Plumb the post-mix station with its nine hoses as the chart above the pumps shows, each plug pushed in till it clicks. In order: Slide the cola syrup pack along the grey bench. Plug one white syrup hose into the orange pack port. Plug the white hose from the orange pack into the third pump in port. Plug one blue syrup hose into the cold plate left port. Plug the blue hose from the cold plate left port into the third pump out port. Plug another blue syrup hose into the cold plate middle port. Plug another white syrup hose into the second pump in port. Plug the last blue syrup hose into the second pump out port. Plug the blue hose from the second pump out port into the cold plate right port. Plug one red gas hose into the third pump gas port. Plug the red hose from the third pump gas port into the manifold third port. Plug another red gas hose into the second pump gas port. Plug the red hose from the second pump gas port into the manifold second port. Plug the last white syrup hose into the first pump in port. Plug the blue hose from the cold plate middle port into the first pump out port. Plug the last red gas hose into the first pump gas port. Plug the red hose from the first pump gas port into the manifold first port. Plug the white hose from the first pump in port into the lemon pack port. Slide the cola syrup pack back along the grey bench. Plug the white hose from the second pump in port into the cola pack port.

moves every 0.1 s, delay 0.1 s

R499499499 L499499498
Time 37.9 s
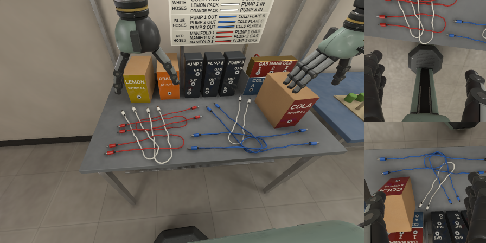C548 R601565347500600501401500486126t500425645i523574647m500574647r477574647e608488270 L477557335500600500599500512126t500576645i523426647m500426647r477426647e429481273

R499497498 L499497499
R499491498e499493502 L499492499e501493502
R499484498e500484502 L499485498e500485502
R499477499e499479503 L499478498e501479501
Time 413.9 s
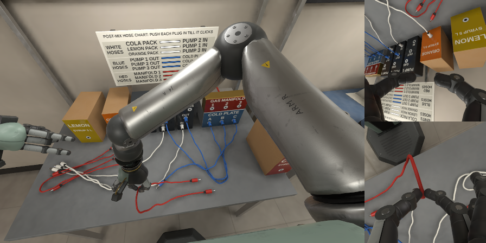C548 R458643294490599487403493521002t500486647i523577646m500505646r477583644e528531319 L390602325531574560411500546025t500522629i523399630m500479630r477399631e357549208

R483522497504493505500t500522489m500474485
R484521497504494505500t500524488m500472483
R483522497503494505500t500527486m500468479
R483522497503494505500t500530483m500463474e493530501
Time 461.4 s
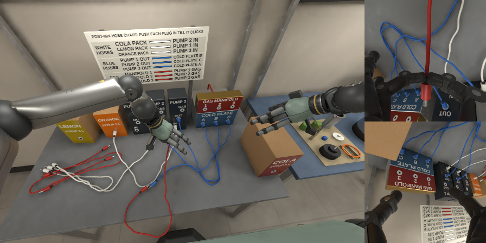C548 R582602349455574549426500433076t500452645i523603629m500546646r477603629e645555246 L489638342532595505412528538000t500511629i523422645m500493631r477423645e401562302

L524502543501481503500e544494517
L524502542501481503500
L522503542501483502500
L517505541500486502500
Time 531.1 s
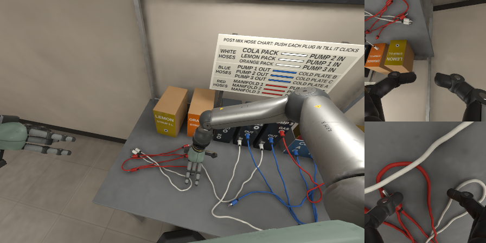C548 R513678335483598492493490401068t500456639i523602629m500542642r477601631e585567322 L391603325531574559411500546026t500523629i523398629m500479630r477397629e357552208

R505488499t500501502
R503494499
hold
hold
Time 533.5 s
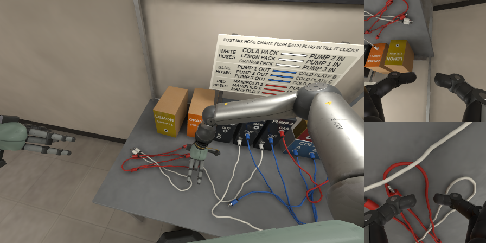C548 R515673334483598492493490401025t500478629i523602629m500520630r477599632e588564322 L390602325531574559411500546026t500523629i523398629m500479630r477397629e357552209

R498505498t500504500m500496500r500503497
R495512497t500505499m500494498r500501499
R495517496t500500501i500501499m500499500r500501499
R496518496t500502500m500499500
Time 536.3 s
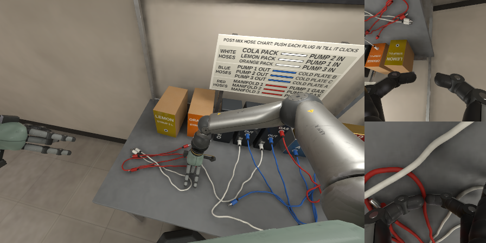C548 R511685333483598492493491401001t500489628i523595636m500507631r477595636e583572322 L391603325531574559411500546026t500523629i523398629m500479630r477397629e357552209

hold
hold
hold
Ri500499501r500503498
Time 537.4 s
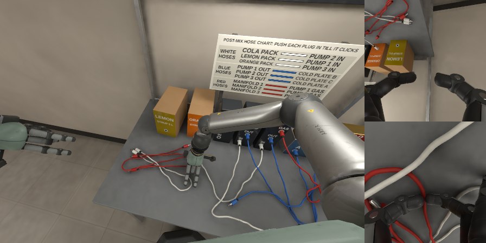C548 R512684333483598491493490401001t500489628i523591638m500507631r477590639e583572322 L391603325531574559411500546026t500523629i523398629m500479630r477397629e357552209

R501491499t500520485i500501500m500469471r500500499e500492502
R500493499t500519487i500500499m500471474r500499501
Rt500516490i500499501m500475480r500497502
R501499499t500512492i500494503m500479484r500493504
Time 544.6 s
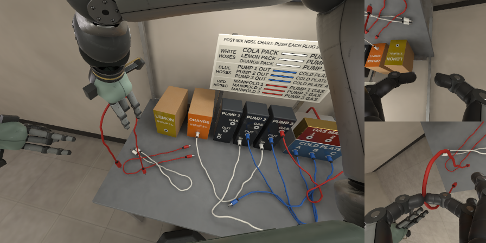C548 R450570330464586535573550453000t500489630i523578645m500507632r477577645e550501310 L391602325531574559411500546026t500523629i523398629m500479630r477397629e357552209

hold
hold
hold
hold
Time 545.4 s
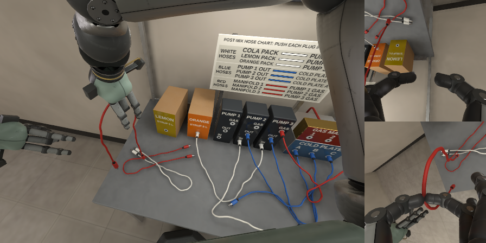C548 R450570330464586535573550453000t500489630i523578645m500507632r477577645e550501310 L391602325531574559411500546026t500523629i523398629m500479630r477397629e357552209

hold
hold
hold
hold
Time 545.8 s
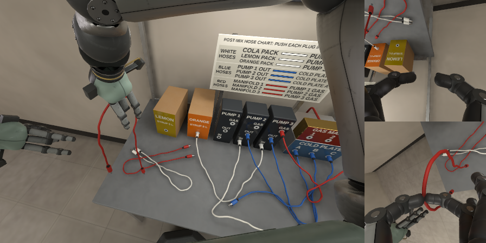C548 R450570330464586535573550453000t500489630i523578645m500507632r477577645e550501310 L391602325531574559411500546026t500523629i523398629m500479630r477397629e357552209

hold
hold
hold
hold
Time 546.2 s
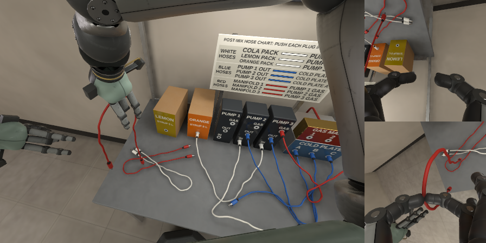C548 R450570330464586535573550453000t500489630i523578645m500507632r477577645e550501310 L391602325531574559411500546026t500523629i523398629m500479630r477397629e357552209

hold
hold
hold
hold
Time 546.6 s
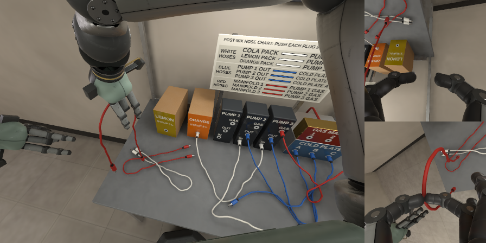C548 R450570330464586535573550453000t500489630i523578645m500507632r477577645e550501310 L391602325531574559411500546026t500523629i523398629m500479630r477397629e357552209

hold
hold
hold
hold
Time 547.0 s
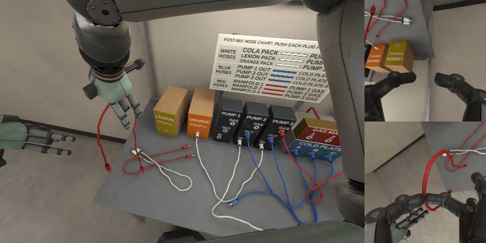C548 R450570330464586535573550453000t500489630i523578645m500507632r477577645e550501310 L391602325531574559411500546026t500523629i523398629m500479630r477397629e357552209

hold
hold
hold
hold
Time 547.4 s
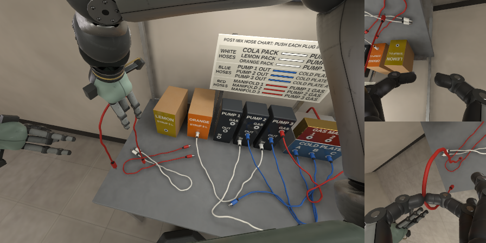C548 R450570330464586535573550453000t500489630i523578645m500507632r477577645e550501310 L391602325531574559411500546026t500523629i523398629m500479630r477397629e357552209

hold
hold
hold
hold
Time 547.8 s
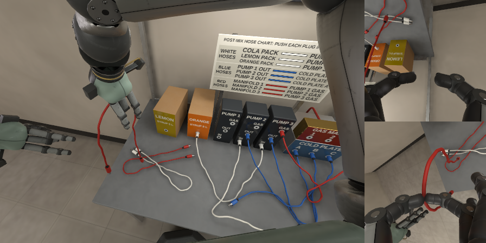C548 R450570330464586535573550453000t500489630i523578645m500507632r477577645e550501310 L391602325531574559411500546026t500523629i523398629m500479630r477397629e357552209

hold
hold
hold
hold
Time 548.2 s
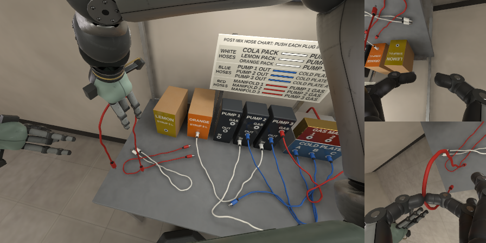C548 R450570330464586535573550453000t500489630i523578645m500507632r477577645e550501310 L391602325531574559411500546026t500523629i523398629m500479630r477397629e357552209

hold
hold
hold
hold
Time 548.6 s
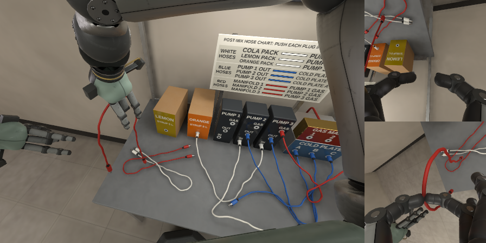C548 R450570330464586535573550453000t500489630i523578645m500507632r477577645e550501310 L391602325531574559411500546026t500523629i523398629m500479630r477397629e357552209

hold
hold
hold
hold
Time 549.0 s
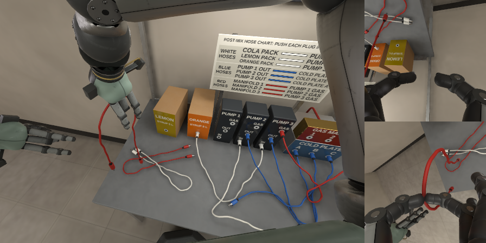C548 R450570330464586535573550453000t500489630i523578645m500507632r477577645e550501310 L391602325531574559411500546026t500523629i523398629m500479630r477397629e357552209

hold
hold
hold
hold
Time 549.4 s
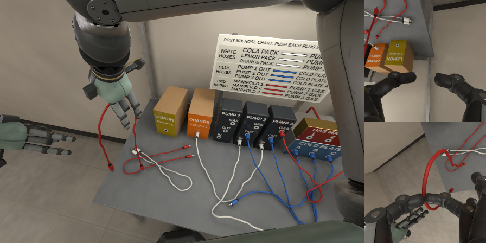C548 R450570330464586535573550453000t500489630i523578645m500507632r477577645e550501310 L391602325531574559411500546026t500523629i523398629m500479630r477397629e357552209

hold
hold
hold
hold
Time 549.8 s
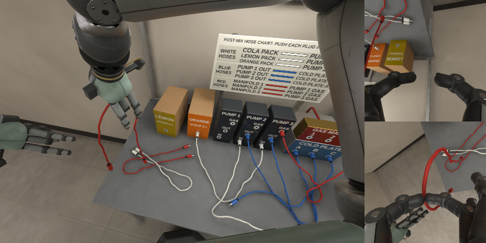C548 R450570330464586535573550453000t500489630i523578645m500507632r477577645e550501310 L391602325531574559411500546026t500523629i523398629m500479630r477397629e357552209

hold
hold
hold
hold
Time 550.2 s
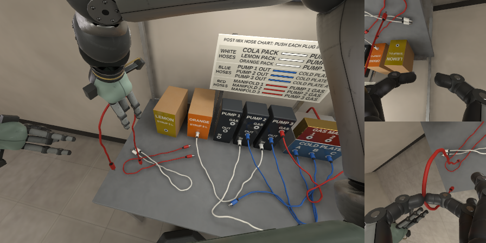C548 R450570330464586535573550453000t500489630i523578645m500507632r477577645e550501310 L391602325531574559411500546026t500523629i523398629m500479630r477397629e357552209

hold
hold
hold
hold
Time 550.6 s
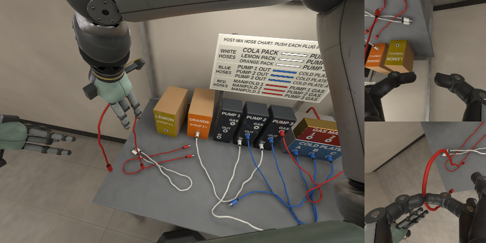C548 R450570330464586535573550453000t500489630i523578645m500507632r477577645e550501310 L391602325531574559411500546026t500523629i523398629m500479630r477397629e357552209

hold
hold
hold
hold
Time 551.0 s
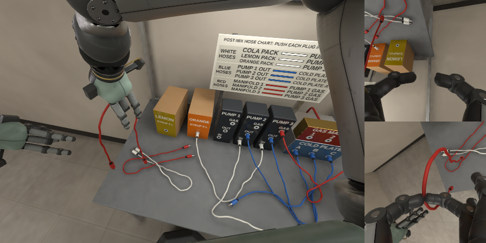C548 R450570330464586535573550453000t500489630i523578645m500507632r477577645e550501310 L391602325531574559411500546026t500523629i523398629m500479630r477397629e357552209

hold
hold
hold
hold
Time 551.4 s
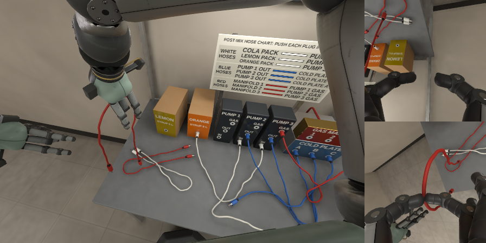C548 R450570330464586535573550453000t500489630i523578645m500507632r477577645e550501310 L391602325531574559411500546026t500523629i523398629m500479630r477397629e357552209

hold
hold
hold
hold
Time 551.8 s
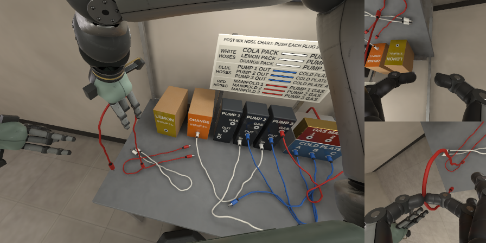C548 R450570330464586535573550453000t500489630i523578645m500507632r477577645e550501310 L391602325531574559411500546026t500523629i523398629m500479630r477397629e357552209

hold
hold
hold
hold
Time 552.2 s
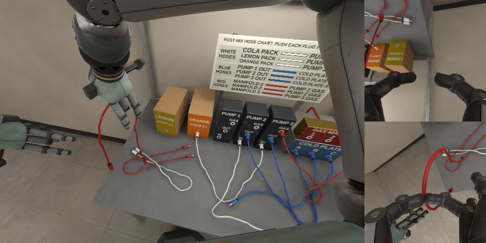C548 R450570330464586535573550453000t500489630i523578645m500507632r477577645e550501310 L391602325531574559411500546026t500523629i523398629m500479630r477397629e357552209

hold
hold
hold
hold
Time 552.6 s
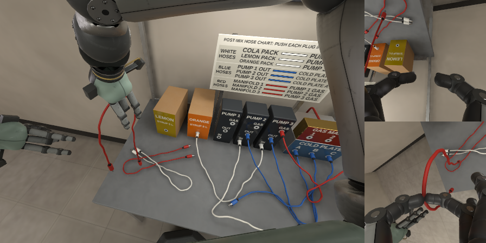C548 R450570330464586535573550453000t500489630i523578645m500507632r477577645e550501310 L391602325531574559411500546026t500523629i523398629m500479630r477397629e357552209

hold
hold
hold
hold
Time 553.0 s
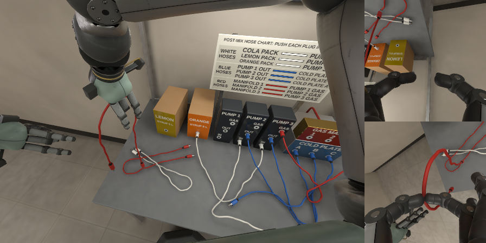C548 R450570330464586535573550453000t500489630i523578645m500507632r477577645e550501310 L391602325531574559411500546026t500523629i523398629m500479630r477397629e357552209

hold
hold
hold
hold
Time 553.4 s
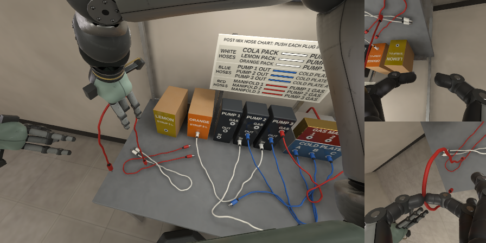C548 R450570330464586535573550453000t500489630i523578645m500507632r477577645e550501310 L391602325531574559411500546026t500523629i523398629m500479630r477397629e357552209

hold
hold
hold
hold
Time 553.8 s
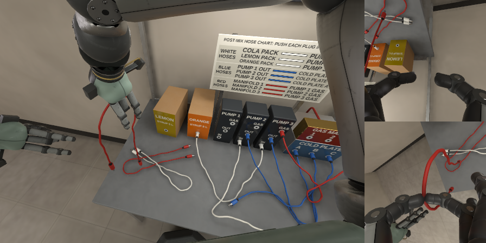C548 R450570330464586535573550453000t500489630i523578645m500507632r477577645e550501310 L391602325531574559411500546026t500523629i523398629m500479630r477397629e357552209

hold
hold
hold
hold
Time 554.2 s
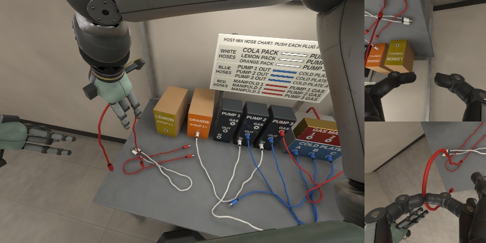C548 R450570330464586535573550453000t500489630i523578645m500507632r477577645e550501310 L391602325531574559411500546026t500523629i523398629m500479630r477397629e357552209

hold
hold
hold
hold
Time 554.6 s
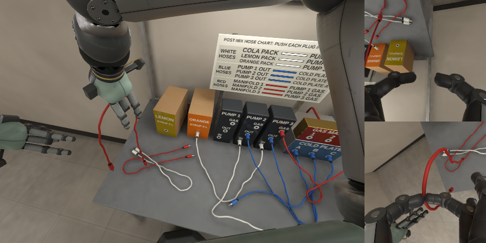C548 R450570330464586535573550453000t500489630i523578645m500507632r477577645e550501310 L391602325531574559411500546026t500523629i523398629m500479630r477397629e357552209

hold
hold
hold
hold
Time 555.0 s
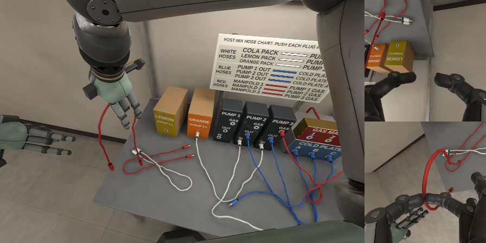C548 R450570330464586535573550453000t500489630i523578645m500507632r477577645e550501310 L391602325531574559411500546026t500523629i523398629m500479630r477397629e357552209

hold
hold
hold
hold
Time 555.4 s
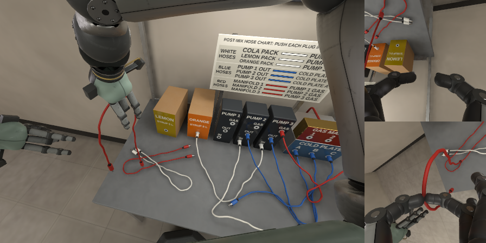C548 R450570330464586535573550453000t500489630i523578645m500507632r477577645e550501310 L391602325531574559411500546026t500523629i523398629m500479630r477397629e357552209

hold
hold
hold
hold
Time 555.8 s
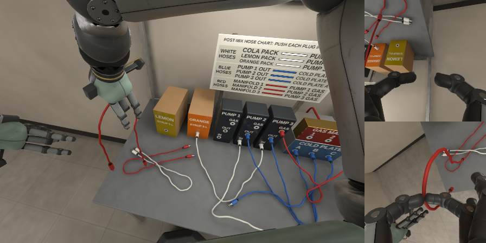C548 R450570330464586535573550453000t500489630i523578645m500507632r477577645e550501310 L391602325531574559411500546026t500523629i523398629m500479630r477397629e357552209

hold
hold
hold
hold
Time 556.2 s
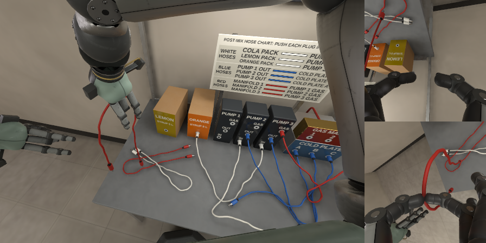C548 R450570330464586535573550453000t500489630i523578645m500507632r477577645e550501310 L391602325531574559411500546026t500523629i523398629m500479630r477397629e357552209

hold
hold
hold
hold
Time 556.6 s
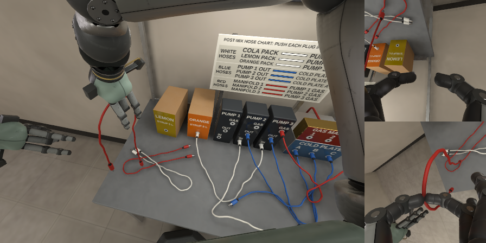C548 R450570330464586535573550453000t500489630i523578645m500507632r477577645e550501310 L391602325531574559411500546026t500523629i523398629m500479630r477397629e357552209

hold
hold
hold
hold
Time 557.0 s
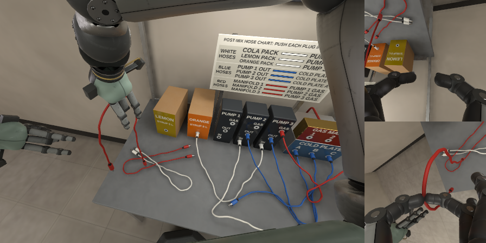C548 R450570330464586535573550453000t500489630i523578645m500507632r477577645e550501310 L391602325531574559411500546026t500523629i523398629m500479630r477397629e357552209

hold
hold
hold
hold
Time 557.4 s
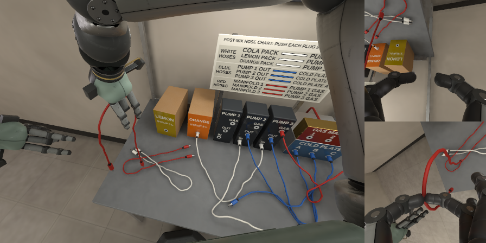C548 R450570330464586535573550453000t500489630i523578645m500507632r477577645e550501310 L391602325531574559411500546026t500523629i523398629m500479630r477397629e357552209

hold
hold
hold
hold
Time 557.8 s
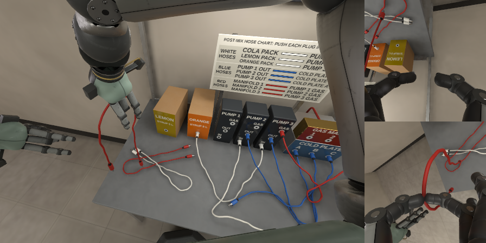C548 R450570330464586535573550453000t500489630i523578645m500507632r477577645e550501310 L391602325531574559411500546026t500523629i523398629m500479630r477397629e357552209

hold
hold
hold
hold
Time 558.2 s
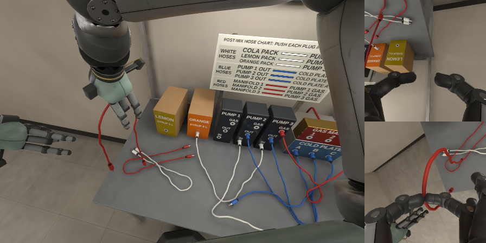C548 R450570330464586535573550453000t500489630i523578645m500507632r477577645e550501310 L391602325531574559411500546026t500523629i523398629m500479630r477397629e357552209

hold
hold
hold
hold
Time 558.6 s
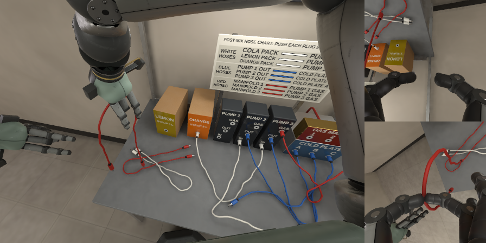C548 R450570330464586535573550453000t500489630i523578645m500507632r477577645e550501310 L391602325531574559411500546026t500523629i523398629m500479630r477397629e357552209

hold
hold
hold
hold
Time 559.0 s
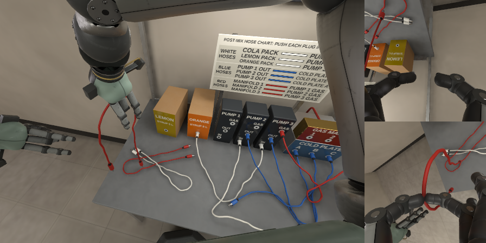C548 R450570330464586535573550453000t500489630i523578645m500507632r477577645e550501310 L391602325531574559411500546026t500523629i523398629m500479630r477397629e357552209

hold
hold
hold
hold
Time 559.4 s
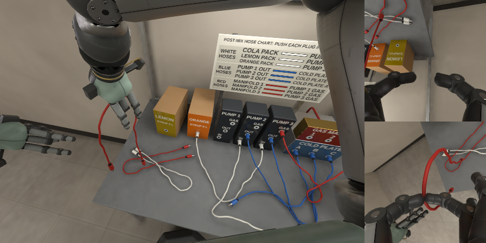C548 R450570330464586535573550453000t500489630i523578645m500507632r477577645e550501310 L391602325531574559411500546026t500523629i523398629m500479630r477397629e357552209

hold
hold
hold
hold
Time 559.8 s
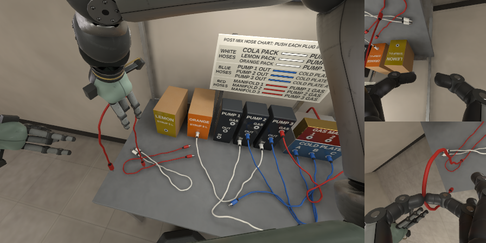C548 R450570330464586535573550453000t500489630i523578645m500507632r477577645e550501310 L391602325531574559411500546026t500523629i523398629m500479630r477397629e357552209

hold
hold
hold
hold
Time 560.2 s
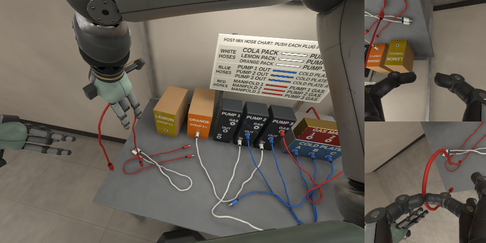C548 R450570330464586535573550453000t500489630i523578645m500507632r477577645e550501310 L391602325531574559411500546026t500523629i523398629m500479630r477397629e357552209

R494499491
R485499483e481495493
R479498479
R478498478
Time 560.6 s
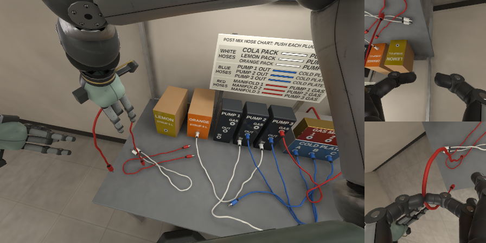C548 R445570326463586535573550453000t500489630i523578645m500507632r477577645e546500308 L391602325531574559411500546026t500523629i523398629m500479630r477397629e357552209

R478498478
R479498478t500513491m500478483r500501500
R480500478t500515489m500475480
R480504478t500517488m500473477
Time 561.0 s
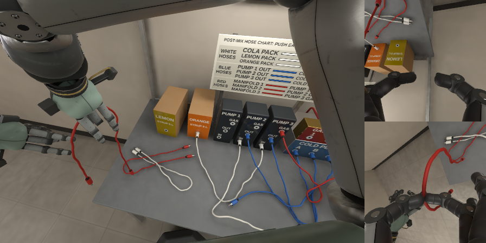C548 R436570317464587534573549453000t500490630i523578645m500506632r477578645e535498304 L391602325531574559411500546026t500523629i523398629m500479630r477397629e357552209

R482509479t500519485m500471473
R485514479t500521484m500468470
R495520485t500518486i500499501m500472475r500498501
R506523492500499500500t500515489i500496502m500476481r500496502
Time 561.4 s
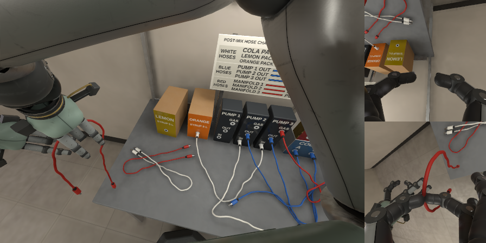C548 R428575308464587534573549453000t500490630i523578645m500506632r477578645e525500301 L391602325531574559411500546026t500523629i523398629m500479630r477397629e357552209

R516523499499499499500t500512492m500480486
R522520505499500499500t500511493i500499500m500481487r500499500
R525519507499500498500m500481486
R525518507498500498500i500502499r500502499
